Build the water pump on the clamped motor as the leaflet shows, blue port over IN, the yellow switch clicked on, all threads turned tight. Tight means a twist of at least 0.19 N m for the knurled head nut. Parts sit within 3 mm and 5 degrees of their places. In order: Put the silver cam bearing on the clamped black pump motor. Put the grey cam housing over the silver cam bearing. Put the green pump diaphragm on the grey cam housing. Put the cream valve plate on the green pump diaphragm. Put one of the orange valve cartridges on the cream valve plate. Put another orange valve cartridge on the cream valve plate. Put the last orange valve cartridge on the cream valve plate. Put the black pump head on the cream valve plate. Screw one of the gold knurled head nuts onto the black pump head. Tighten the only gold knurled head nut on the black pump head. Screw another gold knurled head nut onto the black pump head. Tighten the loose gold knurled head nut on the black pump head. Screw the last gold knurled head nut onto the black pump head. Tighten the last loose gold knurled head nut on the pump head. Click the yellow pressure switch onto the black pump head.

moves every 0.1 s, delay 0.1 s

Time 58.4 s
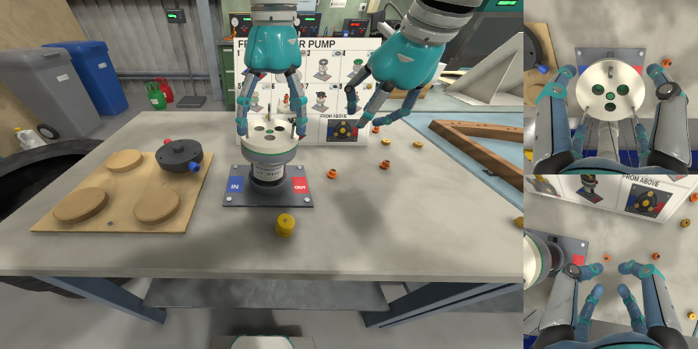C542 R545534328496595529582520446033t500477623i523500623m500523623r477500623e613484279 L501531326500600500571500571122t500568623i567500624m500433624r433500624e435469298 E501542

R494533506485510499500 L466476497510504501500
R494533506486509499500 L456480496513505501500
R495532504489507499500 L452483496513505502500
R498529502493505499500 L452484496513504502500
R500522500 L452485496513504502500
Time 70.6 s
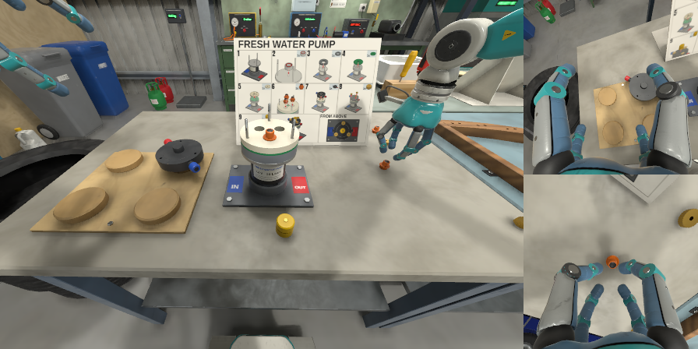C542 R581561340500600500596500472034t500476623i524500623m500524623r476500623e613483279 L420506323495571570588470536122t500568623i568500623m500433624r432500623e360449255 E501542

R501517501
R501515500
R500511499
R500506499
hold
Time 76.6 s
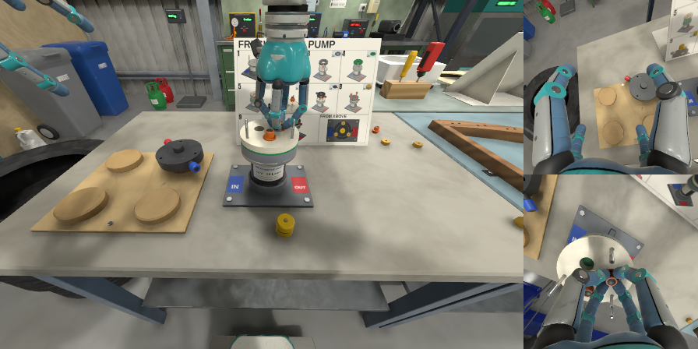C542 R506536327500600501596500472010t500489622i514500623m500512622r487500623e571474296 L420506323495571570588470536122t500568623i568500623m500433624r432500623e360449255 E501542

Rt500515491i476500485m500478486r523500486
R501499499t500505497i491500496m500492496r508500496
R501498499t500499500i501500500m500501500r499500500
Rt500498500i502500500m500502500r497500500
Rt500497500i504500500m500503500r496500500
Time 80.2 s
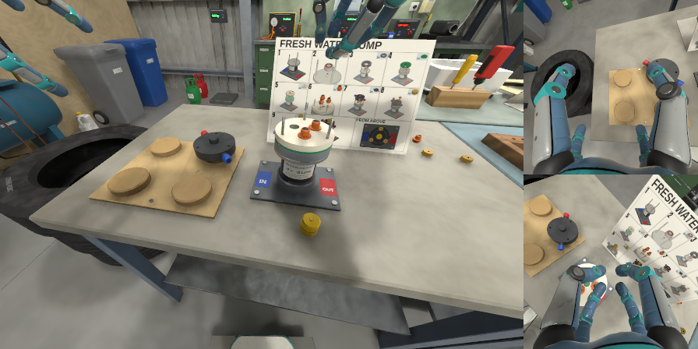C542 R525505331477575562596528503024t500482623i518500623m500519623r482500623e610461283 L420506323495571570588470536122t500568623i568500623m500433624r432500623e361449258 E501542

B491509581
B490511586
R500499499 B490513591
B491516593
R499499500 B493518593
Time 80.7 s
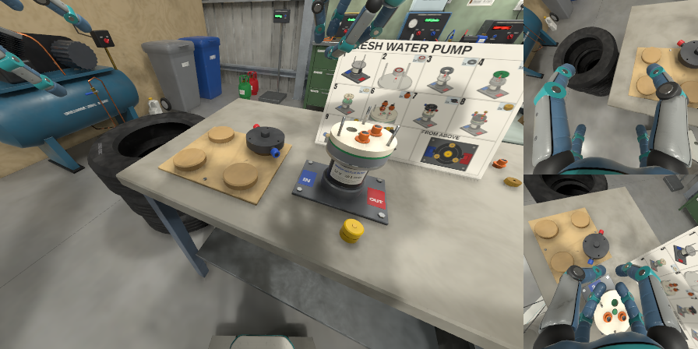C542 R524505331477575562596528503024t500482623i518500623m500519623r482500623e608461285 L420506323495571571588470536122t500568623i568500623m500433624r432500623e360449255 E501542

B495519592
B496521583
B496523572
B497526561
B497528551
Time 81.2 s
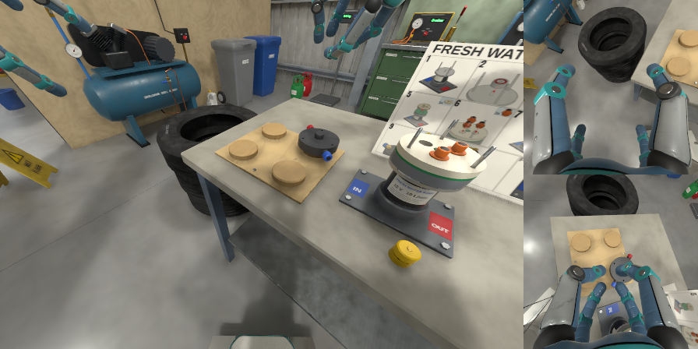C542 R524505331477575562596528503024t500482623i518500623m500519623r482500623e608461286 L420506323495571571588470536122t500568623i568500623m500433624r432500623e360449255 E501542

R500499500 B498529539
L501499500 B499530529
B501532515
R501499500
L501499501
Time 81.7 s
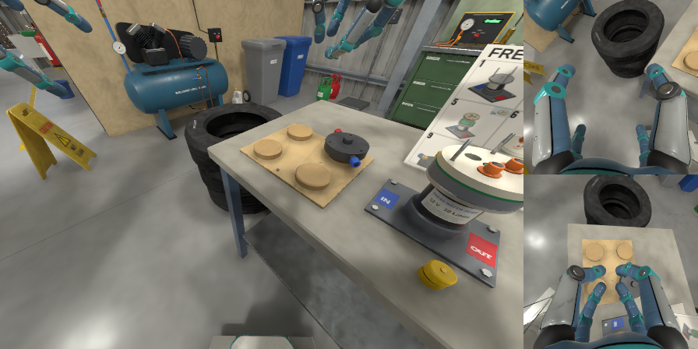C542 R524505331477575562596528503024t500482623i518500623m500519623r482500623e608461285 L420506323495571570588470536122t500568623i568500623m500433624r432500623e360449255 E501542

hold
hold
hold
hold
hold
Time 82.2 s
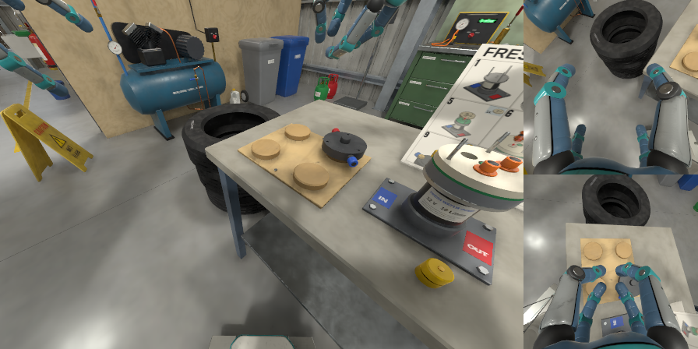C542 R525505331477575562596528503024t500482623i518500623m500519623r482500623e608461285 L420506323495571571588470536122t500568623i568500623m500433624r432500623e360449255 E501542

hold
hold
B500500500
E487499
E462496
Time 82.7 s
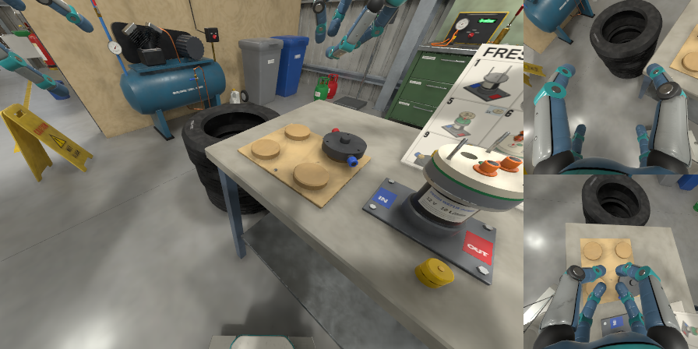C542 R524505331477575562596528503024t500482623i518500623m500519623r482500623e608461285 L420506323495571570588470536122t500568623i568500623m500433624r432500623e360449255 E501542

E428491
E397487
E374484
E363482
E365483
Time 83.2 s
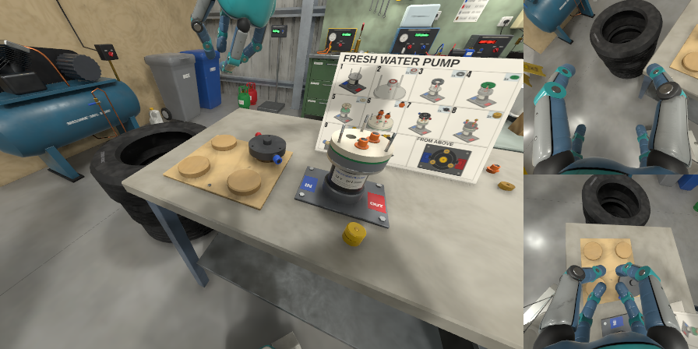C538 R466506329448575540580528553024t500482623i518500623m500519623r482500623e562463334 L382507267459571557556470577122t500568623i568500623m500433624r432500623e366450178 E469538

E382485
E410489
E446493
hold
hold
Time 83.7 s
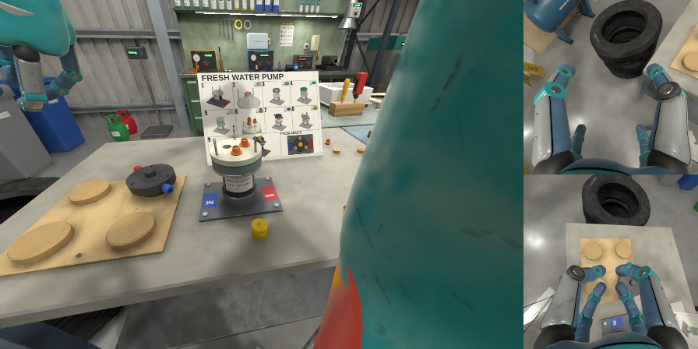C535 R425508304435575513548528583024t500482623i518500623m500519623r482500623e508464350 L376509211438571533516470594122t500568623i568500623m500433624r432500623e402452124 E443535

hold
hold
hold
hold
R506499503499501500500t500496500i504500500m500504500r496500501
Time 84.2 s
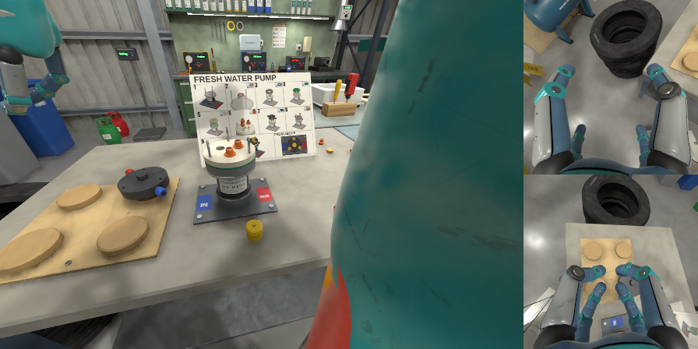C535 R424508303435575512548528584024t500482623i518500623m500519623r482500623e507464351 L376509210437571532515470594122t500568623i568500623m500433624r432500623e403452123 E442535

R513499508498502499500t500495500i505500500m500505500r495500501
R524500516497504498500r495500500
R533501523495505497500
R540501528494506496500
R543501530493507496500
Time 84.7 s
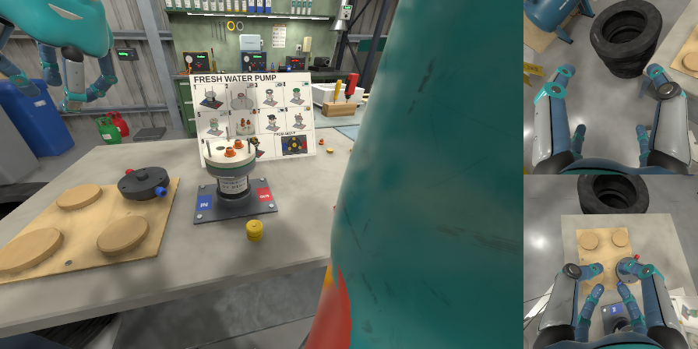C535 R438509313440579511555531577034t500477623i523500623m500524623r476500623e523463357 L376509210437571533515470594122t500568623i568500623m500433624r432500623e403452123 E442535

R545502529493508496500
R546503528494508495500e555484503
R546503528494508495500
R546503528494508496500
R547504527494508496500
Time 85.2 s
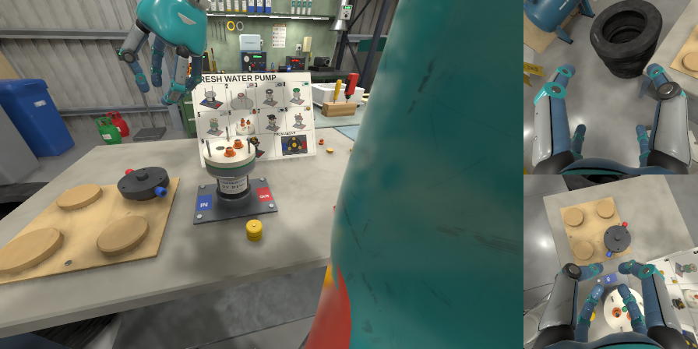C535 R463511329448585510569535563034t500477623i523500623m500524623r476500623e555455357 L376509210437571532515470594122t500568623i568500623m500433624r432500623e403452123 E442535

R547504527494508495500
R547504527495508495500
R547504527495508495500
R547505526494508495500
R547505527495509495500
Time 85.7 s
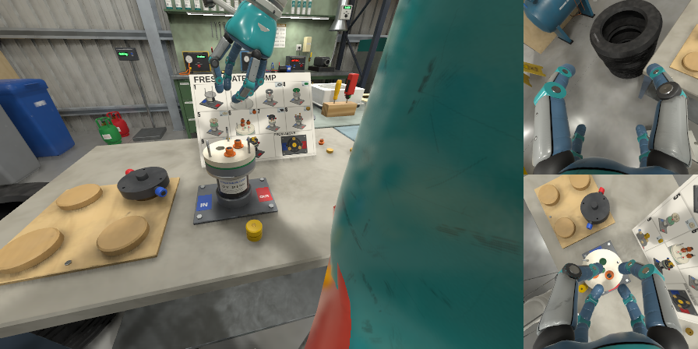C535 R489514344457590508581535548034t500477623i523500623m500524623r476500623e581444345 L376509210437571532515470594122t500568623i568500623m500433624r432500623e403452123 E442535

R547506527495509495500
R546506527495509495500
R546506526496508495500e519490478
R547507526496508495500
R546508527496509495500
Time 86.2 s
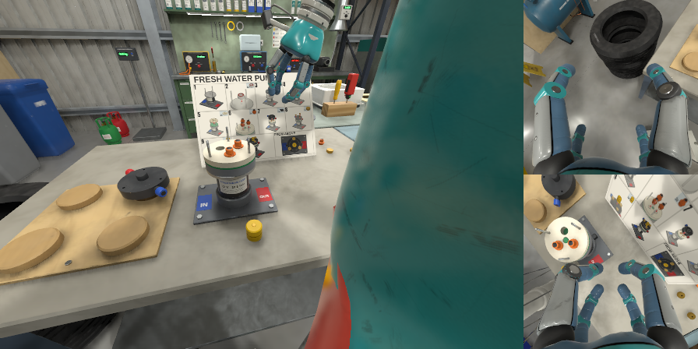C535 R514518359466594506590531531034t500477623i523500623m500524623r476500623e593436331 L376509210437571532515470594122t500568623i568500623m500433624r432500623e403452123 E442535

R546509528496509495500
R545509528496509495500
R545510528496509495500
R544511529497509494500
R543511529497510494500
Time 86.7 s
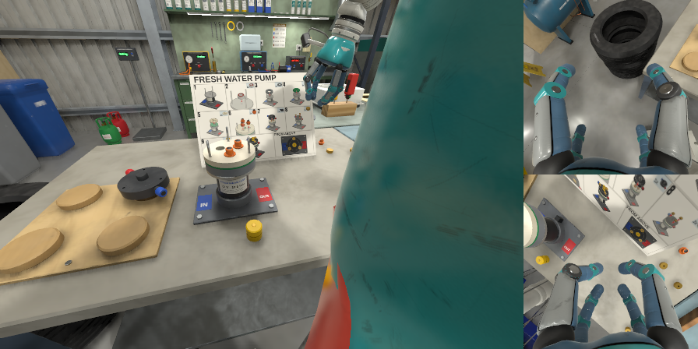C535 R539524374476597504596524512034t500477623i523500623m500524623r476500623e595434328 L376509210437571533515470594122t500568623i568500623m500433624r432500623e403452123 E442535

R542513530497510495500e499508507
R540515531498509495500
R538516533498509495500
R536518534498509495500
R533520536498509494500
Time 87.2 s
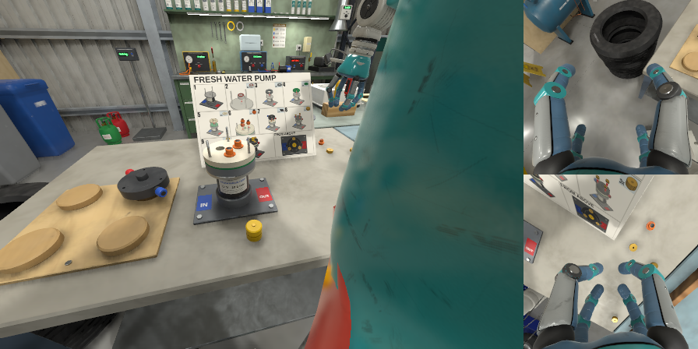C535 R559532390484599503599516495034t500477623i523500623m500524623r476500623e593438333 L376509210437571533515470594122t500568623i568500623m500433624r432500623e403452123 E442535

R530522537498510494500
R522526539499510495500
R514529541499510495500
R504530539499510494500
R495530536499509494500
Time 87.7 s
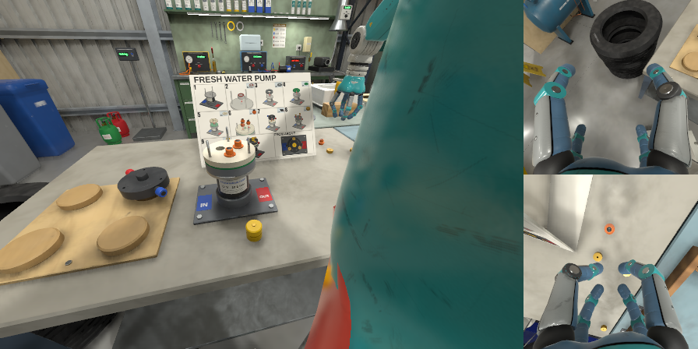C535 R571549414496600500597504475034t500477623i523500623m500524623r476500623e576458351 L376509210437571533515470594122t500568623i568500623m500433624r432500623e403452123 E442535

R487529523500506496500
R483528509501504498500
R487522501
R490515497
R494507497
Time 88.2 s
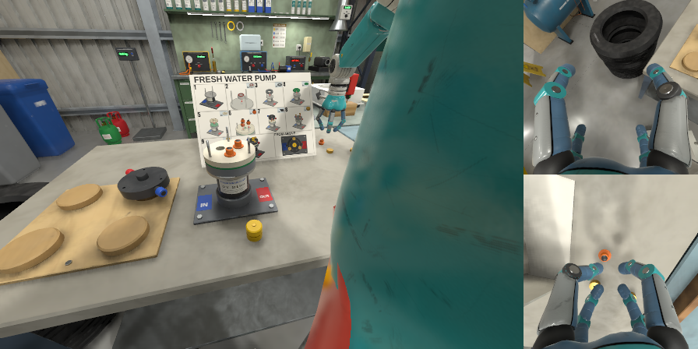C535 R564563419500600500595500468034t500477623i523500623m500524623r476500623e565473356 L376509210437571532515470594122t500568623i568500623m500433624r432500623e403452123 E442535

hold
hold
hold
hold
R498503503
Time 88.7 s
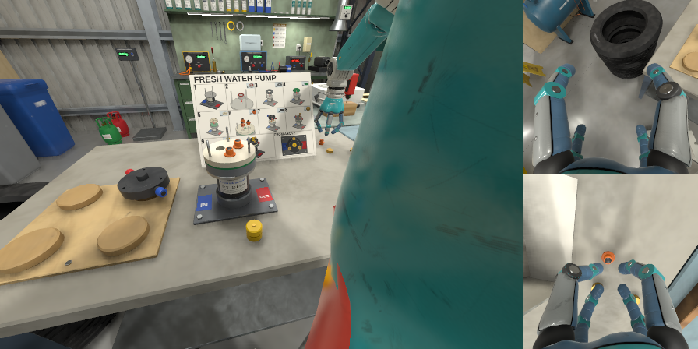C535 R564563419500600500595500468034t500477623i523500623m500524623r476500623e565473356 L376509210437571532515470594122t500568623i568500623m500433624r432500623e403452123 E442535

R495508505
R495515504
R497518503
R498516501
R500512500
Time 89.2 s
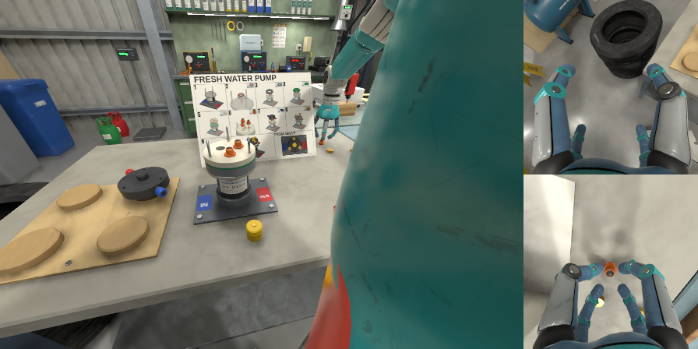C535 R561571421500600500595500468034t500477623i523500623m500524623r476500623e559484356 L376509210437571532515470594122t500568623i568500623m500433624r432500623e403452123 E442535

R501507500
hold
hold
Rt500505500i495500500m500495500r504500500
Rt500513500i488500500m500488500r511500500
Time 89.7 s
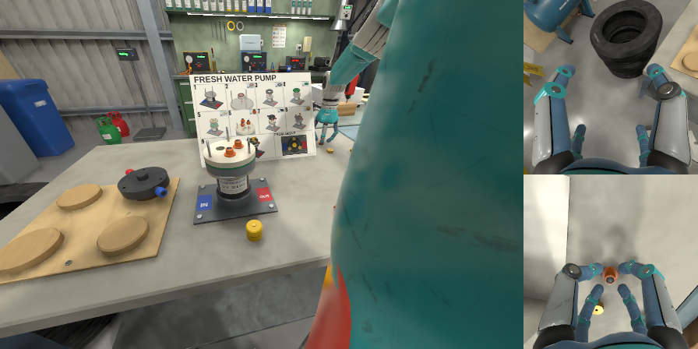C535 R562573421500600500595500468032t500478623i523500623m500523623r477500623e558487356 L376509210437571532515470594122t500568623i568500623m500433624r432500623e403452123 E442535

Ri488500500m500487500r512500500
Rt500506500i494500500m500494500r510500500
Rt500503499i495500499m500495499
Rt500505498i494500497m500493497r504500498
Rt500510495i486500493m500485492r511500493
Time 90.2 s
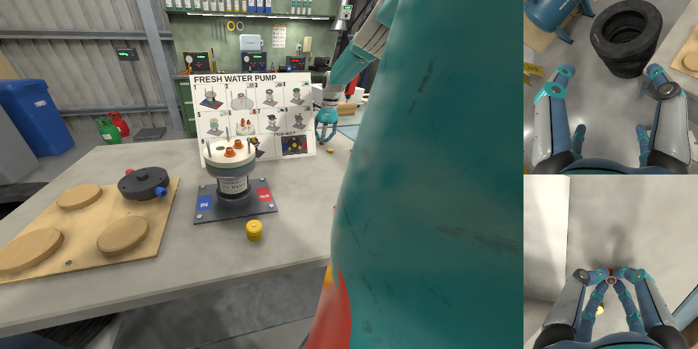C535 R562573421500600500595500468012t500488624i513500624m500514624r487500624e558487356 L376509210437571532515470594122t500568623i568500623m500433624r432500623e403452123 E442535

Rt500513492i481500489m500480488r517500489
Rt500511494i484500491m500482490r515500491
Ri485500492m500483491r513500493
Ri485500491m500483490r514500492
Ri484500491m500482490
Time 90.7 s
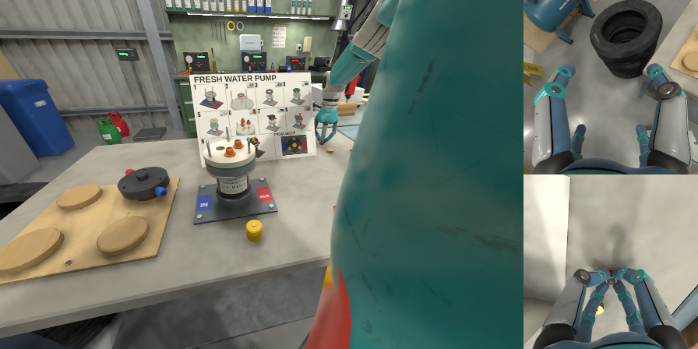C535 R562573421500600500595500468010t500490623i512500623m500513624r488500622e558487356 L376509210437571532515470594122t500568623i568500623m500433624r432500623e403452123 E442535

hold
R500497499
R500492499
R503485500
R511476501
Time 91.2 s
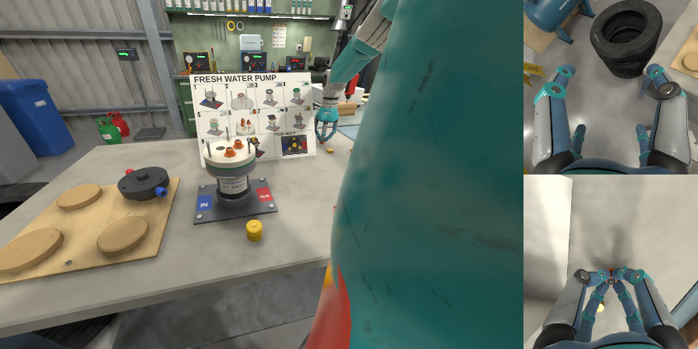C535 R562570421500600500595500468010t500490623i512500623m500513623r488500622e560483356 L376509210437571532515470594122t500568623i568500623m500433624r432500623e403452123 E442535

R519468500500501500500
R519468491500503500500
R515471480500505500500
R510472472499506500500
R504470466499507500500
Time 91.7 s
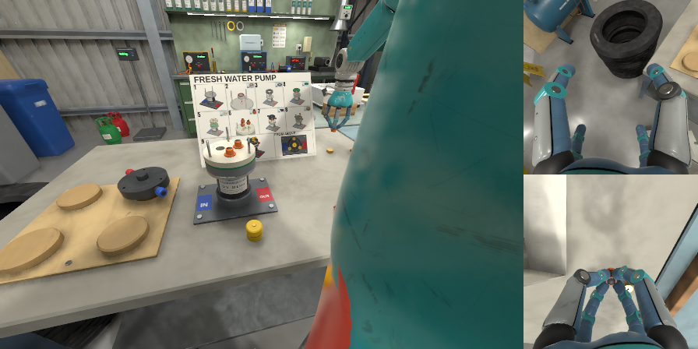C535 R570554414500600500593500462010t500490623i512500623m500513623r488500622e573461353 L376509210437571532515470594122t500568623i568500623m500433624r432500623e403452123 E442535

R497468462500508500500
R487469461500508500500
R478471462499508501500
R473474464499508501500e521483478
R469476466499508500500e517489482
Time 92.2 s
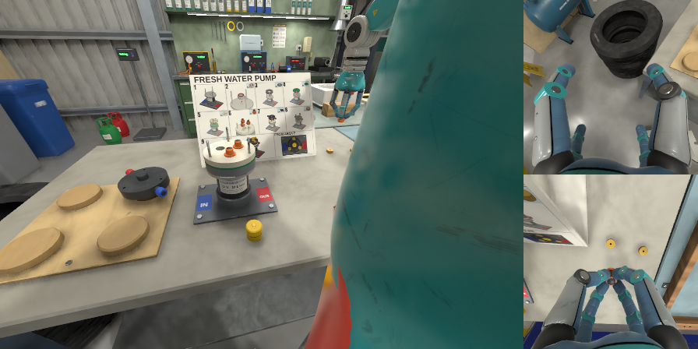C535 R564540395500600501587500450010t500490623i512500623m500513623r488500622e586445342 L376509210437571532515470594122t500568623i568500623m500433624r432500623e403452123 E442535

R466478467499508500500
R463480469500508500500i485501491r513501492
R461482471500508500500
R459484473499508500500
R458486473499509501500i484501491m500481489r514501492
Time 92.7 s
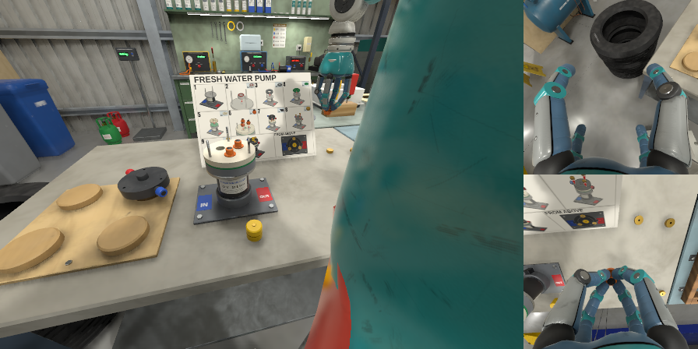C535 R544529378501600501578500438010t500490623i511500623m500513623r488500622e592441335 L376509210437571532515470594122t500568623i568500623m500433624r432500623e403452123 E442535

R457487473500509501500t500511494i484501491m500480488r514501492
R457488474500508500500i484501490r514501492
R455490475499508500500i484501490m500481488r514501492
R455491475499508501500i484501490r514501492
R455493475500508501500
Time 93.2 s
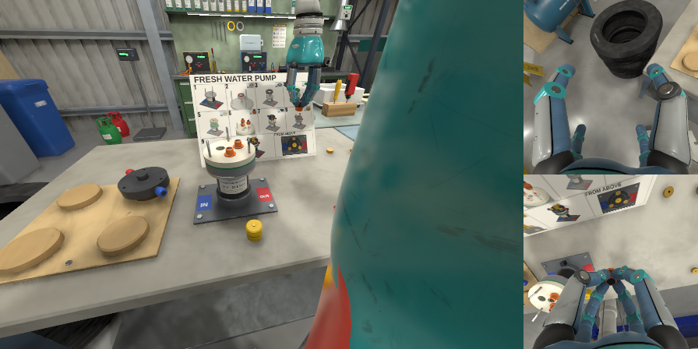C535 R519523364500600500568500426010t500490623i511500623m500513623r488500622e585443342 L376509210437571532515470594122t500568623i568500623m500433624r432500623e403452123 E442535

R455494475500508500500t500512493i483501490m500480488r515501491
R455495474500508500500i483501490m500479488r516501491
R455497474500508500500i483501489r516501491e460509519
R456499474500508501500i482501489m500479487r516501491
R456500473500509501500i482501489r516501491
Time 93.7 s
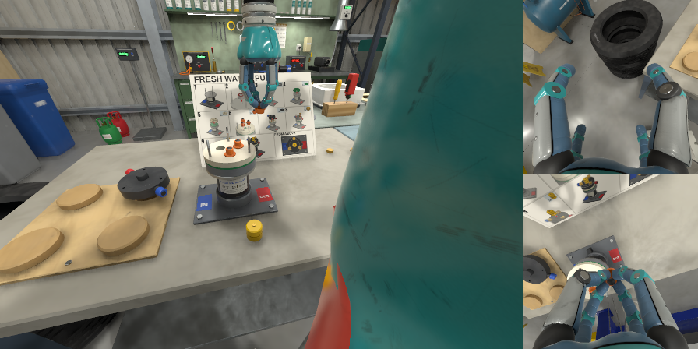C535 R492521348500600500555500416010t500490623i511500622m500513623r488500622e563450354 L376509210437571532515470594122t500568623i568500623m500433624r432500623e403452123 E442535

R459502473500508500500
R463504476500507500500i482501490r516501491
R472506481500505501500i482501490r516501491
R485508488500503501500i482501490r516501491
R496508495i482501489r516501491
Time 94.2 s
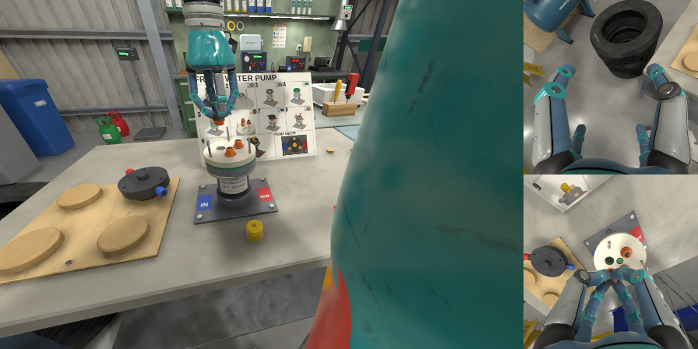C535 R475523337500600500545500411010t500490623i511500623m500513623r488500622e545454358 L376509210437571532515470594122t500568623i568500623m500433624r432500623e404452123 E442535

R500505499i482501489r516501491
Ri482501489r516501491
Ri483501489r516501491
Ri483502489r515502491
Ri483502490r515502492
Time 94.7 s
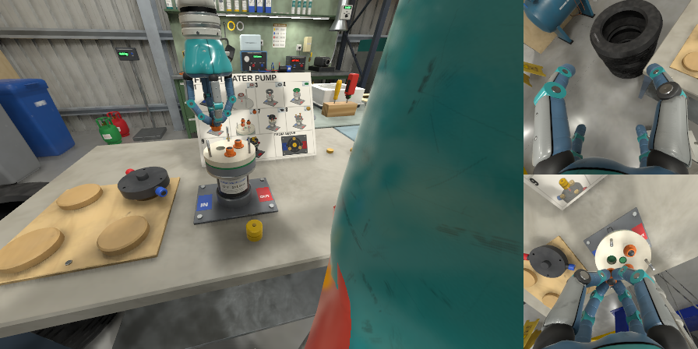C535 R475525337500600500545500411010t500490623i511500623m500513623r488500622e542456358 L376509210437571532515470594122t500568623i568500623m500433624r432500623e403452123 E442535

Ri483502490r516502491
R501499499i482502490r516502491
Ri482502490r516502491
Ri482502490r516502492
Ri482502489r516502491
R501500500i483502489r515502491
R501504501i483502489r515502491
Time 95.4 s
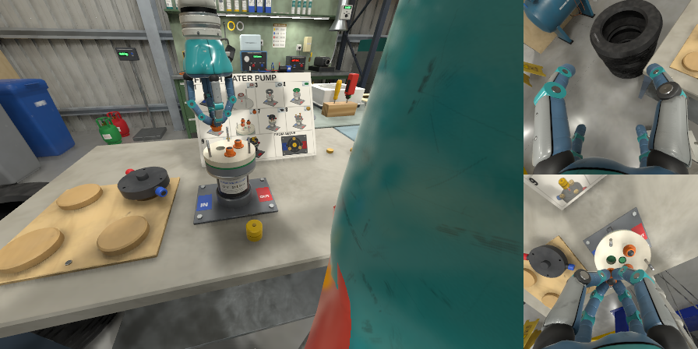C535 R475526337500600500545500411010t500490623i511500623m500513623r488500622e542456358 L376509210437571532515470594122t500568623i568500623m500433624r432500623e403452123 E442535

R502510501i483502490r515502492
R501517500i483502490r515502492
R501520499i483502490r515502492
R501517500i483502490r515502491
R501513500i483502490r515502491
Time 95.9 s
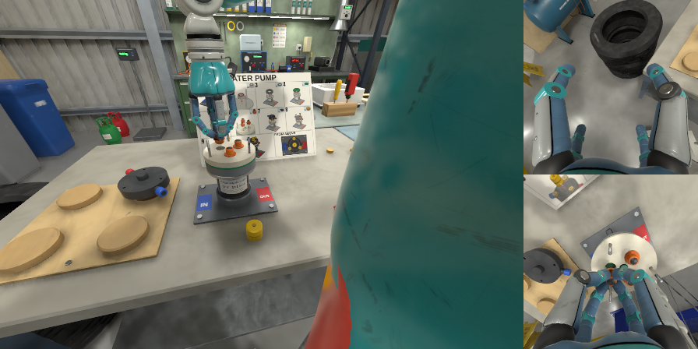C535 R475534337500600500545500411010t500490623i511500623m500513623r488500622e542459359 L376509210437571532515470594122t500568623i568500623m500433624r432500623e403452123 E442535

R501509499i483502490r515502491e497501500
R500506499i483502490r515502492
R500505500i483502490r515502492
R501505500i483502490r515502492
Ri483502490r515502491
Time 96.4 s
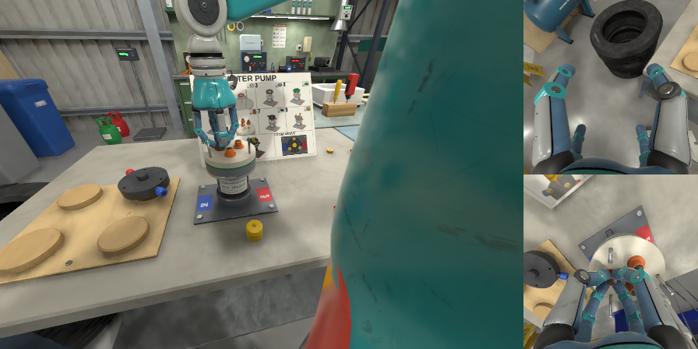C535 R475539337500600500545500411010t500490623i511500623m500513623r488500622e540461359 L376509210437571532515470594122t500568623i568500623m500433624r432500623e403452123 E442535

Ri483502490r515502491
Ri483502490r516502491
Ri483502490m500478487r516502492
Rt500508496i489501494m500486493r510501495
R501500500t500501499i498500499m500497499r502500499
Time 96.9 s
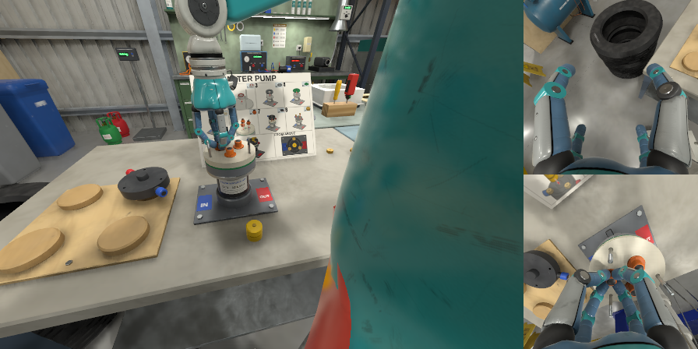C535 R475539337500600500545500411010t500490623i511500623m500513623r488500622e540461359 L376509210437571532515470594122t500568623i568500623m500433624r432500623e403452123 E442535

Rt500499500i501500500m500501500r499500500
Rt500498500i502500500m500502500r498500500
R501500499t500497500i503500500m500503500r497500500
Rt500494500i505500500m500504500r495500500
R501496499r495500500
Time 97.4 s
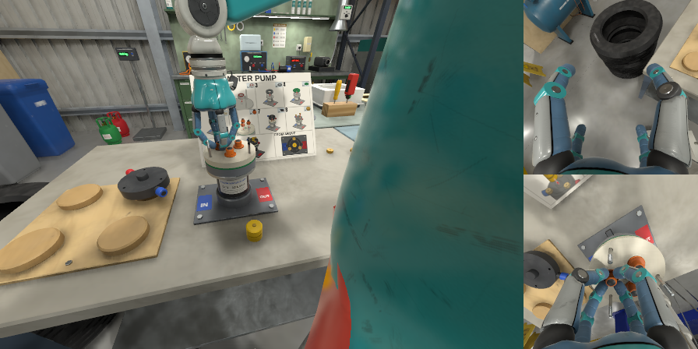C535 R475539337500600500545500411016t500487623i514500623m500516623r485500623e540461359 L376509210437571532515470594122t500568623i568500623m500433624r432500623e403452123 E442535

R501490500t500496500r498500500
R500482500i502500500
R499473500
R496470501501501501500t500493500i507500500m500507499r493500500
R491476502502502504500t500485500i515500500m500515499r485500500
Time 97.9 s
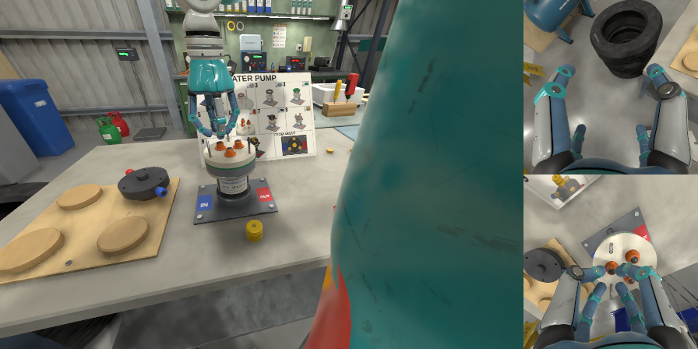C535 R474529337499600501544501410026t500480623i519500623m500520623r481500623e542457359 L376509210437571532515470594122t500568623i568500623m500433624r432500623e403452123 E442535

R486484503504502506500t500478501i523500501m500522500r477500501
R484488505504502507500t500474500i527500500m500526500r473500500
R483490505504502507500t500473500i528500500m500528500r472500500
R482491505505502507500t500474500i529500500m500529500r471500500
R481493504505502508500t500480500i525500499m500525499r475500499
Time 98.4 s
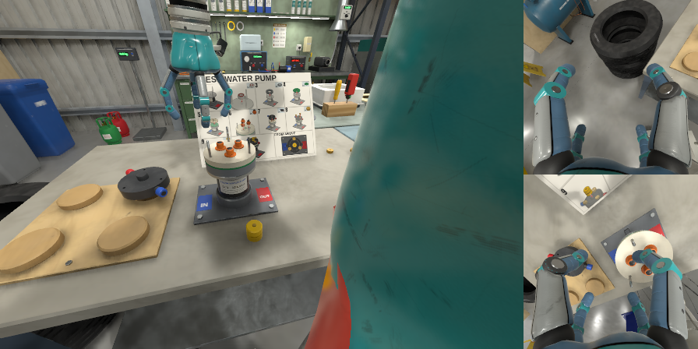C535 R466523340488599508540512409091t500447624i551500624m500551624r449500624e540456358 L376509210437571532515470594122t500568623i568500623m500433624r432500623e403452123 E442535

R481495504504502508500m500516499r484500499
R481498504504502508500t500493499i507500499
R481500503504502508500r498500500
R481502502504503507500
R481505501503503506500
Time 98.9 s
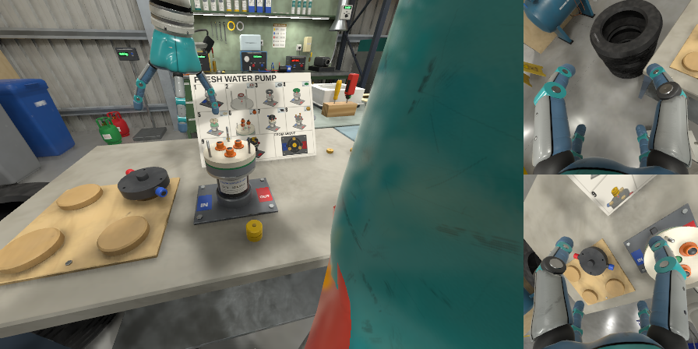C535 R453522342473595517533526409126t500429623i572500623m500572623r428500623e535458358 L376509210437571532515470594122t500568623i568500623m500433624r432500623e403452123 E442535

R482507502503502505500e487505499
R483508502502502505500e488506499
R483509500501502504500e485507498
R483510500500502502500
R483511500499502499500
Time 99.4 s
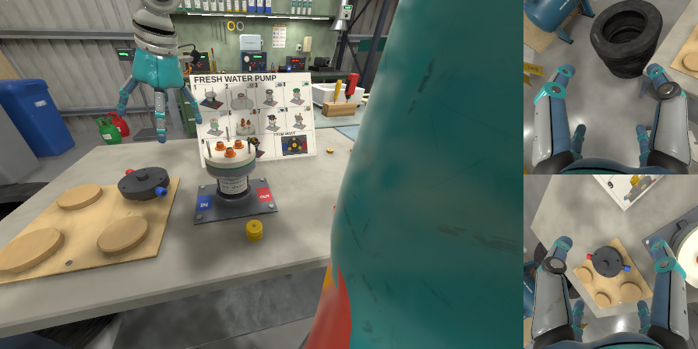C535 R444527343468592521528530409126t500428623i572500623m500572623r428500623e529460358 L376509210437571532515470594122t500568623i568500623m500433624r432500623e403452123 E442535

R484512500498502497500
R485513499496502496500
R486513498495502495500
R485513499495502494500
R485513499496502494500
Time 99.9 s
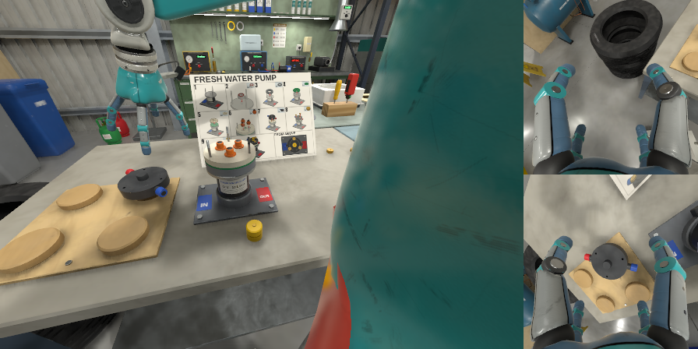C535 R434535343476596515526521406126t500428623i572500623m500572623r428500623e515467354 L376509210437571532515470594122t500568623i568500623m500433624r432500623e403452123 E442535

R486513498496502494500
R486514498495502493500
R486514499495502493500
R486514498495503494500
R486514498495503494500
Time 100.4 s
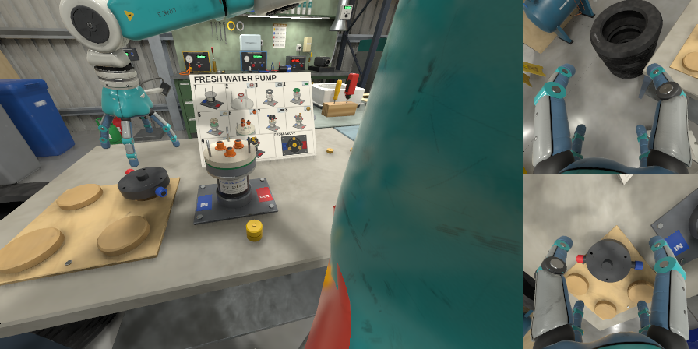C535 R427543342488599508524510403126t500428623i572500623m500572623r428500623e505472349 L376509210437571532515470594122t500568623i568500623m500433624r432500623e403452123 E442535

R487514498496502493500
R489514498497502494500
R492515498497501496500
R495514498498501497500
R498513499
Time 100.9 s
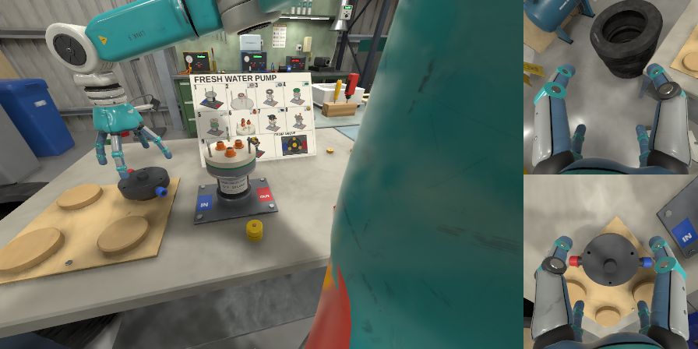C535 R421552341499600500521500402126t500428623i572500623m500572623r428500623e493479340 L376509210437571532515470594122t500568623i568500623m500433624r432500623e403452123 E442535

R499512499
R500511500500500500500
R500508500
R501503500
hold
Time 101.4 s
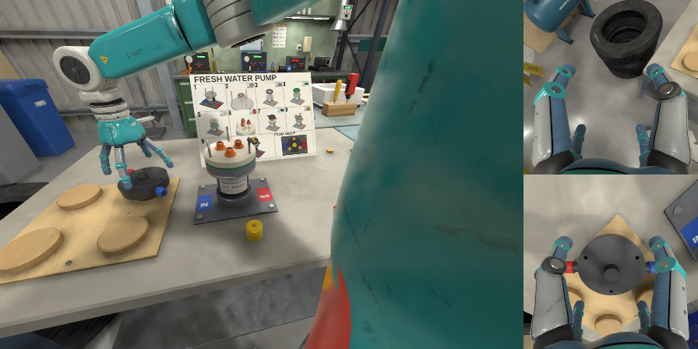C535 R420558341500600500521500402126t500428623i572500623m500572623r428500623e490483337 L376509210437571532515470594122t500568623i568500623m500433624r432500623e403452123 E442535

hold
hold
hold
R500504499
R500509498
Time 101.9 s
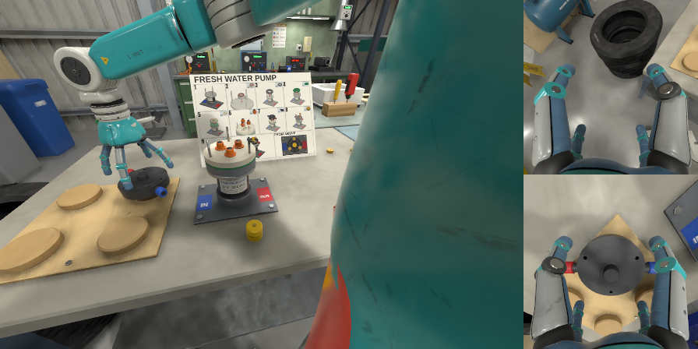C535 R420559341500600500521500402126t500428623i572500623m500572623r428500623e490484336 L376509210437571532515470594122t500568623i568500623m500433624r432500623e403452123 E442535

R501514497
R501517498
R501515499
R501511500500501500500
R500505500
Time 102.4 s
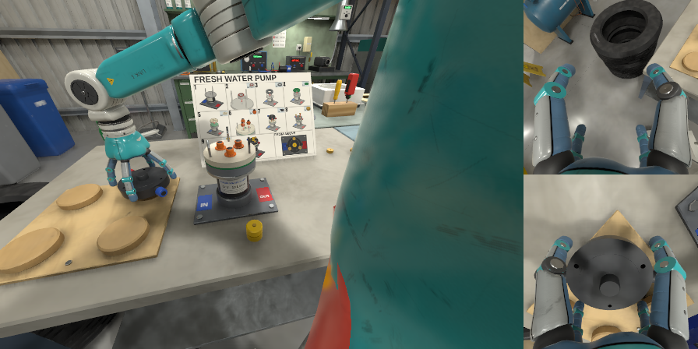C535 R420567340500600500520500402126t500428623i572500623m500572623r428500623e489488334 L376509210437571532515470594122t500568623i568500623m500433624r432500623e403452123 E442535

hold
hold
Rt500505500i496500500m500495500r504500500
R501498500t500513500i488500500m500487500r512500500
Ri488500500r512500500
